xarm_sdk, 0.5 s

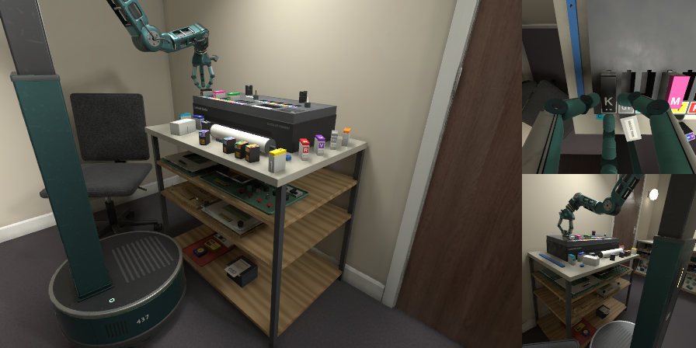R 549 167 982, 5 2 -100, -40 -92 -4, 30, tips 0 -24 153, 20 11 153, -20 12 153. Base. Camera -142 -1149 1107, 58 71 -38, 78 -63 2
arm.set_servo_cartesian([549.2, 167.4, 982.5, -177.9, -2.3, -23.6])
arm.set_gripper_position(172)
arm.move_thumb(0.0, -24.1, 152.8)
arm.move_index(19.6, 11.3, 153.0)
arm.move_middle(-19.9, 11.5, 153.0)
base.move(0.0, 0.0, 0.0)

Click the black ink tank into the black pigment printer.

arm.set_servo_cartesian([560.6, 169.1, 982.1, -179.3, -1.0, -23.5])
arm.set_gripper_position(23)
arm.move_thumb(0.0, -10.0, 151.4)
arm.move_index(7.0, 4.3, 150.6)
arm.move_middle(-7.1, 4.4, 150.6)
